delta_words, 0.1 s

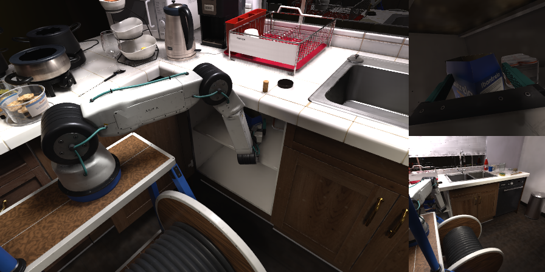R 187 740 1021, 22 -16 96, 97 0 -22, 110. Camera 1410, -4 63 78, 100 7 0

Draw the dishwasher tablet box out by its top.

R left 3 up 1 near 2 cw 6
